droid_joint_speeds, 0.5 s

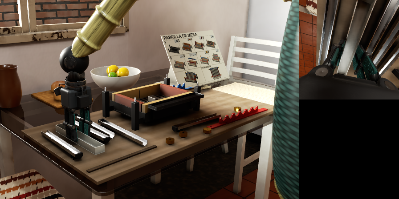R joints 121 -13 20 84 -17 -39 42, 791 83 67, -1 0 -100, -13 -99 0, 34. Torso joints 625. Base. Camera -75 756 515, 62 -73 -30, -76 -65 2

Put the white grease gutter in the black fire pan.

[0.10, 0.06, 0.04, 0.08, -0.03, -0.04, -0.11, 0.99, 0.000, 0.000, 0.000, 0.000]
